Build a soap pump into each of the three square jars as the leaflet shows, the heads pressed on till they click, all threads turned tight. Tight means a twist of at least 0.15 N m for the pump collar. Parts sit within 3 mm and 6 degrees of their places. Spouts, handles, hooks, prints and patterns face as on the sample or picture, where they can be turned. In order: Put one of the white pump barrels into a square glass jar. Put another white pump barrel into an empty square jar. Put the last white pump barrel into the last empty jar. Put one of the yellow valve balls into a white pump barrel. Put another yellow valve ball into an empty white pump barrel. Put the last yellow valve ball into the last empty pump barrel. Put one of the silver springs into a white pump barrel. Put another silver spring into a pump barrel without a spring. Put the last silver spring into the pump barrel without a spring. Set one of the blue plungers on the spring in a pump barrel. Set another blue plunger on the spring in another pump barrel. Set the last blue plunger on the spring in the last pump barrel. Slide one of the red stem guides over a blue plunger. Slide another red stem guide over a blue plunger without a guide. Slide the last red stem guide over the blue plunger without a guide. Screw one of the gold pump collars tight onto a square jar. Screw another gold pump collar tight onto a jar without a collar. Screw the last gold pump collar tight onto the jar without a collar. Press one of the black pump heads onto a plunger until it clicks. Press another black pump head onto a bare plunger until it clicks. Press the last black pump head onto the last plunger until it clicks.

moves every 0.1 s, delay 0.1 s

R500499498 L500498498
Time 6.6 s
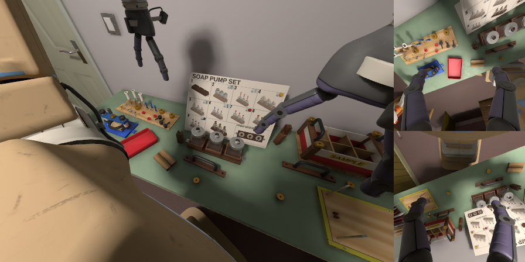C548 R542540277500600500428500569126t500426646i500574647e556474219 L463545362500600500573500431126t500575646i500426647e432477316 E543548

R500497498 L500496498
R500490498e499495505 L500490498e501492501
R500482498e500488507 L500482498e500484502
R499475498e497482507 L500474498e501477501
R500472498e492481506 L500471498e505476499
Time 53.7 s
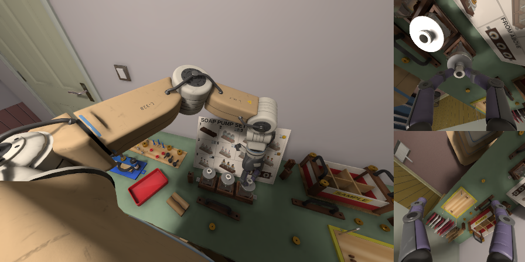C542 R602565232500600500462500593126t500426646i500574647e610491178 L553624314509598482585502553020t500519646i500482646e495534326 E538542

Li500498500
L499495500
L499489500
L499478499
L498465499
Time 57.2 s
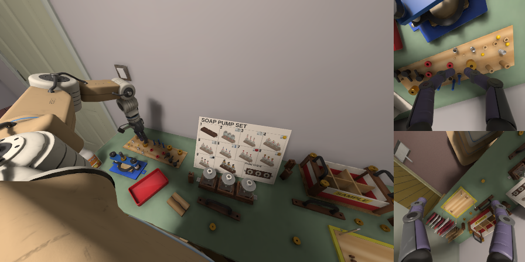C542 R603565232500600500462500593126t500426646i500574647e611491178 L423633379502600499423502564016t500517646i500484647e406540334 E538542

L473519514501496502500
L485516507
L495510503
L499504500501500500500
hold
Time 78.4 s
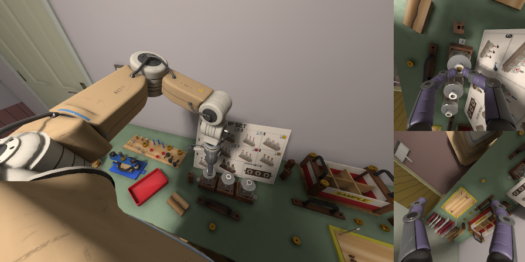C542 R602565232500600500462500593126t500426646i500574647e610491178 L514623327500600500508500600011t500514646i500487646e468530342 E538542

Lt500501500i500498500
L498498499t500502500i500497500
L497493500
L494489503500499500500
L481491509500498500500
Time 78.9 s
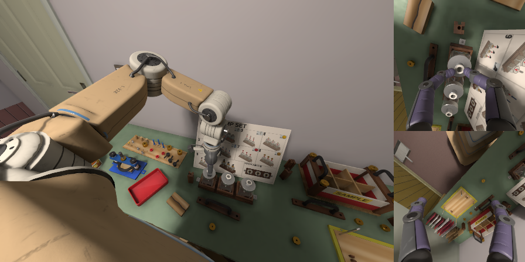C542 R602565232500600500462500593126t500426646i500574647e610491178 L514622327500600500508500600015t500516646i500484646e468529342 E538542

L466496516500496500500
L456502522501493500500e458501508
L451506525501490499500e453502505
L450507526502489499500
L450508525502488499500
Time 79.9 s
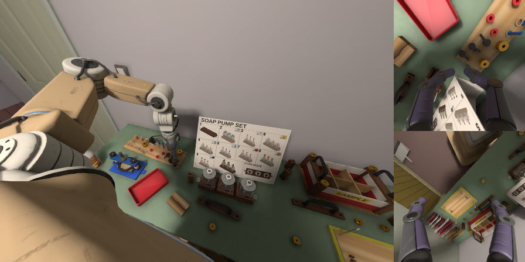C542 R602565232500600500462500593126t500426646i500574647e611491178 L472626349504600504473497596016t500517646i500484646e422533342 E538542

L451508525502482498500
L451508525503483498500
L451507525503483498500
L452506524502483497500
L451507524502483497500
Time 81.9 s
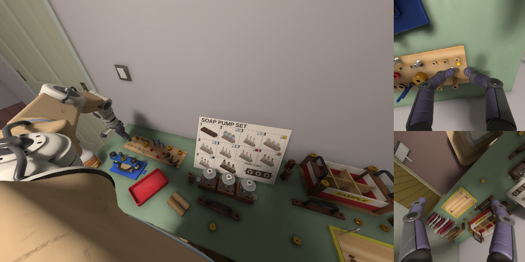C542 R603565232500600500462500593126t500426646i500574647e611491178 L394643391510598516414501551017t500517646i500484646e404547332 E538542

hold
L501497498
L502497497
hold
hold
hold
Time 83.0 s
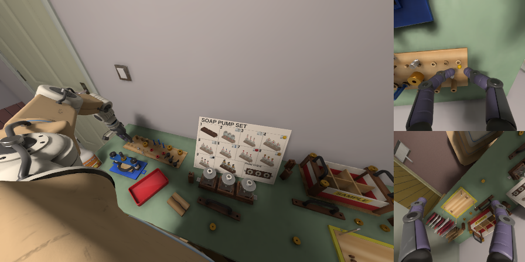C542 R603565232500600500462500593126t500426646i500574647e611491178 L394647391508598517408500540017t500517646i500484646e403548331 E538542

L501505498
L501502498
hold
hold
Lt500497499i500504499
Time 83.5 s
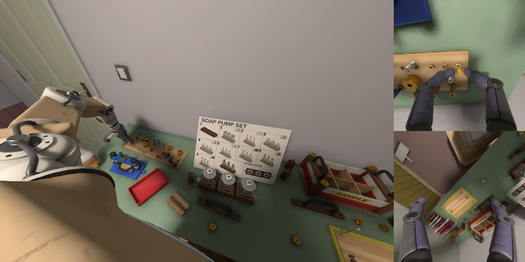C542 R603565232500600500462500593126t500426646i500574647e611491178 L394648391507598518408500539016t500517646i500484646e403549331 E538542

hold
hold
hold
Li500501500
Li500501500
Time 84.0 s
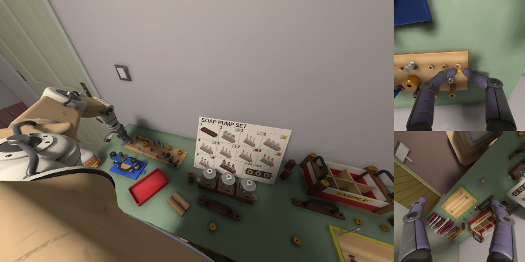C542 R603565232500600500462500593126t500426646i500574647e611491178 L394648391507598518408500539011t500515645i500487645e404549331 E538542

hold
hold
Lt500498500
L500498499
Li500501500
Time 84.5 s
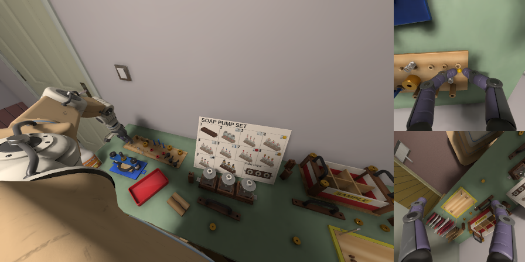C542 R603565232500600500462500593126t500426646i500574647e611491178 L394648391507598518408500539009t500514645i500488645e404549331 E538542

hold
hold
Lt500499500i500501500
hold
Li500501500
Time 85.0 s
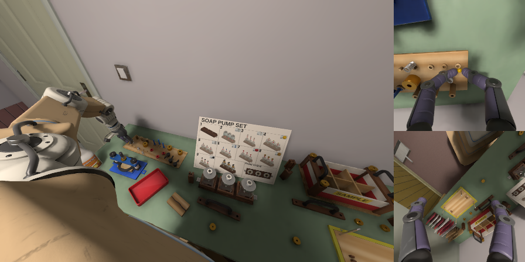C542 R603565232500600500462500593126t500426646i500574647e611491178 L394648391507598517408500539007t500513645i500489645e404549331 E538542

Lt500499500
Lt500500501i500499500
Lt500503501i500497501
Lt500505501i500495501
Li500495501
Lt500505501
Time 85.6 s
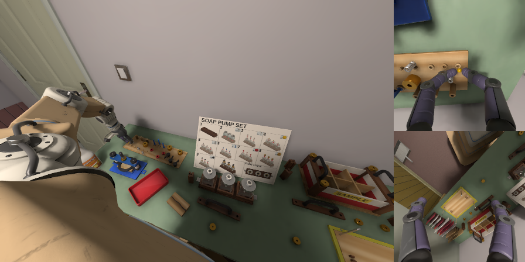C542 R603565232500600500462500593126t500426646i500574647e611491178 L394648391508598517408500539010t500513645i500487646e404549331 E538542

Lt500504501i500497501
L500499498498501501500t500504501
L500498499496501502500
L501498499494502503500t500501501i500498501
L501498499494502503500t500499500i500498501
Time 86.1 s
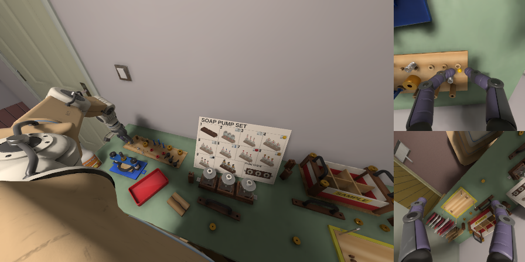C542 R603565232500600500462500593126t500426646i500574647e611491178 L394648391506599514408500540019t500519646i500484646e408551334 E538542

L502497499496502503500
L501498499498501501500
Li500499500
Lt500499500i500500499
hold
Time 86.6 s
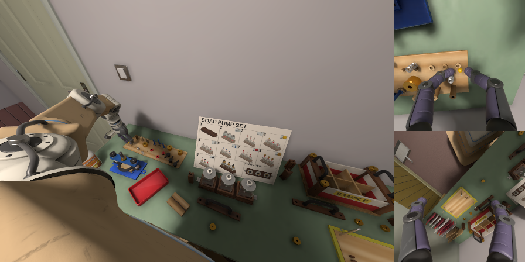C542 R603565232500600500462500593126t500426646i500574647e611491178 L394648391504600508409500542019t500518646i500482647e413553336 E538542

L500498499500498501500i500501500
L500497499500496501500
L500497499500494500500
L500498499500494500500
L500498498
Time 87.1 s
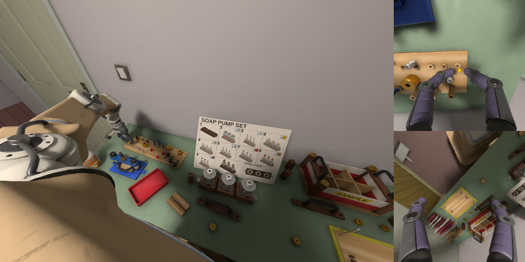C542 R603565232500600500462500593126t500426646i500574647e611491178 L394648391503600508407500536017t500517646i500483647e414554337 E538542

L500498498
hold
Lt500496500i500504500
Lt500494500i500505500
Li500505500
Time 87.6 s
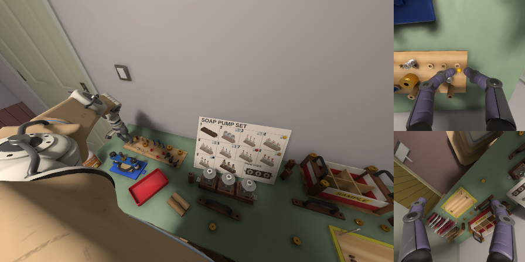C542 R603565232500600500462500593126t500426646i500574647e611491178 L394648391503600508406500535011t500514646i500486647e414554336 E538542

Lt500497499i500504499
Lt500499500i500503500
Lt500497499i500505498
L501499498t500496499
L501500498i500505498
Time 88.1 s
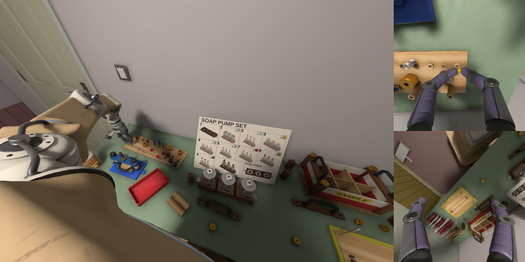C542 R603565232500600500462500593126t500426646i500574647e611491178 L394648391503600508406500535005t500511646i500490646e414554336 E538542

hold
L500500498i500504499
hold
hold
L501497498
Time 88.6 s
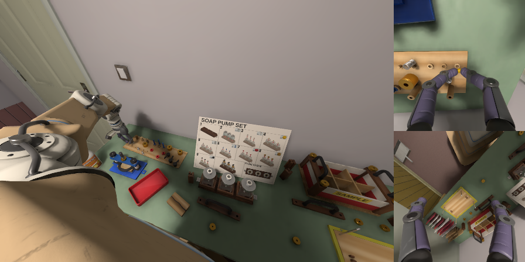C542 R603565232500600500462500593126t500426646i500574647e611491178 L394648391502600508406499535004t500510646i500490646e414554337 E538542

L501494498
L500493495
L500494492i500503499
L500497492t500498499i500502499
L500500493
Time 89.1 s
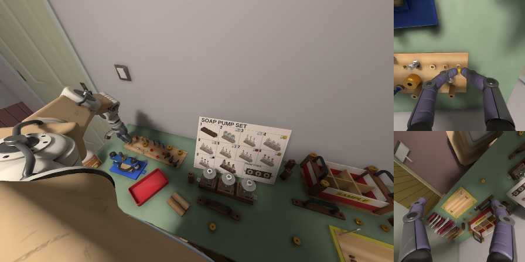C542 R603565232500600500462500593126t500426646i500574647e611491178 L394647389502600508406499535004t500510646i500490647e411551335 E538542

Li500501499
Li500502499
Lt500497499i500505498
hold
Lt500498500i500504499
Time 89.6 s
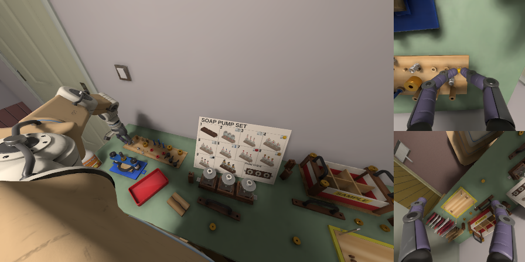C542 R603565232500600500462500593126t500426646i500574647e611491178 L394647388502600508406500535004t500510646i500489646e409550335 E538542

Lt500499500i500501500
Lt500501500i500498500
Lt500503500i500496500
hold
Li500498500
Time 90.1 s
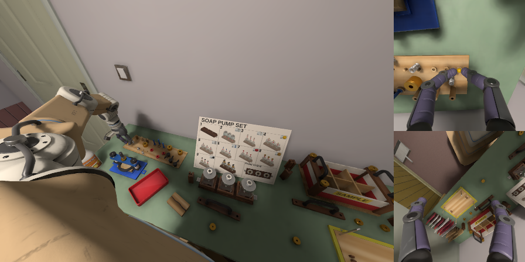C542 R603565232500600500462500593126t500426646i500574647e611491178 L394647388503600508406500535009t500513646i500486646e409550335 E538542

Lt500502500
L500499498
L501500498t500497500i500504500
L501500498t500496499i500504499
Lt500497500i500503500
Lt500498499i500502499
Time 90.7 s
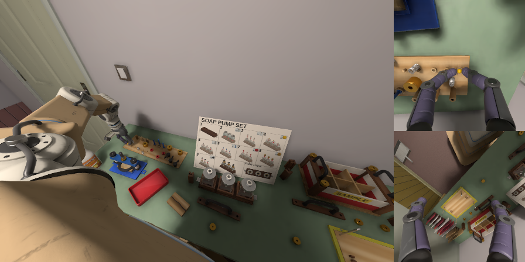C542 R603565232500600500462500593126t500426646i500574647e611491178 L394648388502600508406500535007t500512646i500488646e409551335 E538542

Lt500497499i500503499
Lt500496498i500504498
Li500504499
hold
Lt500497499
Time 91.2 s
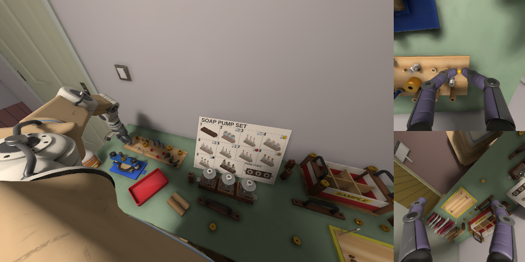C542 R603565232500600500462500593126t500426646i500574647e611491178 L394648388503600508406500535006t500511646i500489646e409551335 E538542

L500497499
L501492498
L504486497
L517482491
L532481484
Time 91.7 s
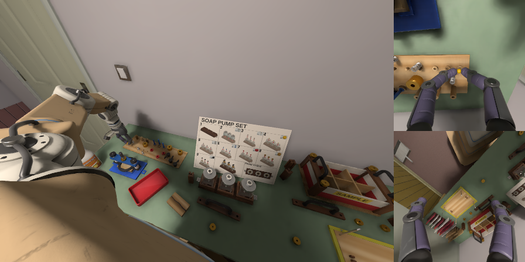C542 R603565232500600500462500593126t500426646i500574647e611491178 L395646388503600508406500535006t500511646i500488646e408549334 E538542

L544483478
L551485476
L554487474499501500500
L554488474
L553489475498502500500
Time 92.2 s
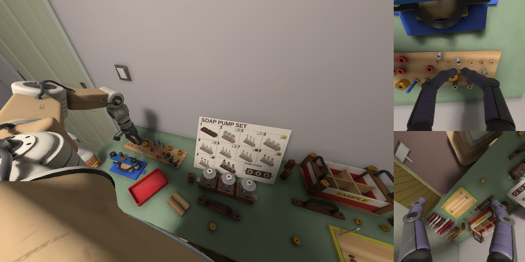C542 R603565232500600500462500593126t500426646i500574647e611491178 L419637377502600508407499536006t500511646i500488646e398542328 E538542

L554489475
L553489475
L554489473498502499500e520495516
L554489474
L553488475499502500500
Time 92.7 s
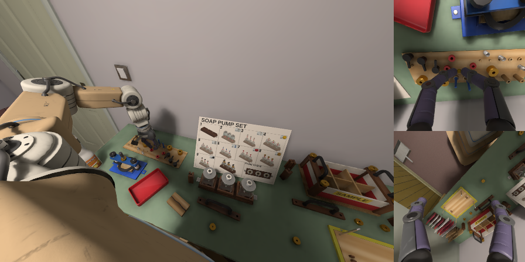C542 R603565232500600500462500593126t500426646i500574647e611491178 L444633365502600507407499538006t500511646i500488646e404541332 E538542

L552489475498502500500
L554489474498502500500
Re500500500 L553489474e547490519
Re500500500 L553488474499501500500e552483516
L551488475498502500500e554481511
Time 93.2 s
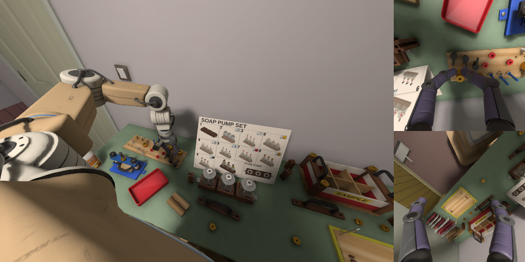C542 R602565232500600500462500593126t500426646i500574647e611491178 L471628352501600505409499541006t500511646i500488646e423538342 E538542

L552489475498502500500i500505498
L552489475499502500500e556487503
L552489475499502500500e557486498
L553488475
L552488475498501500500e555488489
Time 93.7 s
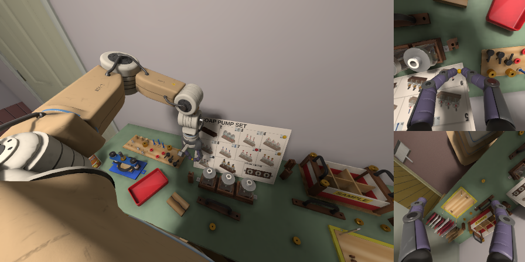C542 R602564232500600500463500593126t500426646i500574647e610490178 L501621338500600503410499544006t500511646i500489646e457528344 E538542

L551489475498501500500e554487484
L552488476499502500500e552490481
L551489476e549496478
L551489476e548499474
L551490475499501499500e546499470
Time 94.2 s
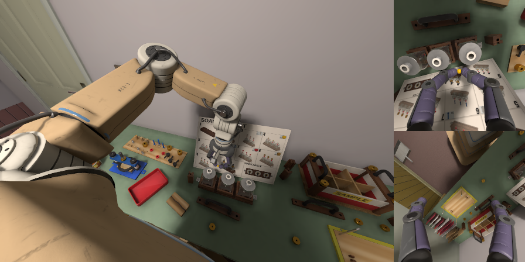C542 R602565232500600500462500593126t500426646i500574647e610491178 L528617326499600501411499546006t500511646i500489646e484524333 E538542

L550491476
L546497478500501499500
L542503480
L525510488
L511512495
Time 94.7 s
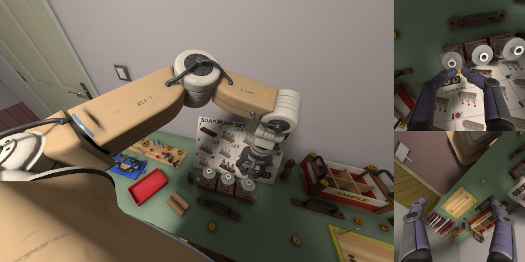C542 R602565232500600500462500593126t500426646i500574647e610491178 L551615315499600500412499547006t500511646i500489646e501526319 E538542

L502508499
hold
hold
hold
hold
